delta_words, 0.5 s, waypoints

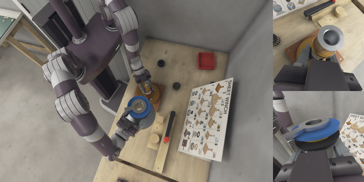R -59 714 192, 56 8 82, 83 -1 -56, 74. L -26 915 373, 32 71 -63, -89 0 -45, 48. Base. Camera 1033, -10 92 37, 99 11 0

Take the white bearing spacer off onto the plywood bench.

R left 1 up 3 away 1 tipaway 0 close 9 L right 5 up 127 away 6 tipaway 1 tipright 1 close 10 B500500500
